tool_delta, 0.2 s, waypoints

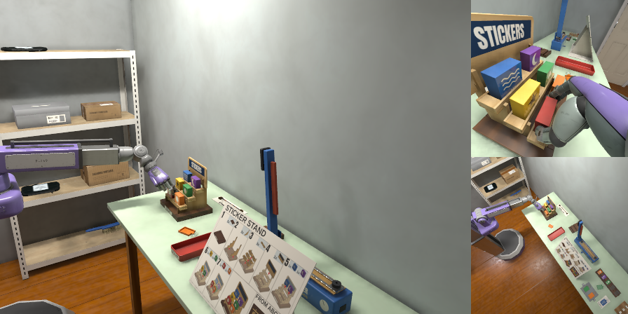R -299 704 1610, 39 89 25, 55 0 -84, 52, tips 15 14 122, 23 82 124, 6 80 123, -8 29 65, -17 31 56. Base. Camera 797, 0 31 95, 100 -1 0

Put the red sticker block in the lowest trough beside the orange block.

R500500499500500500501t500499500i500501500m500501500r500500500l500500501
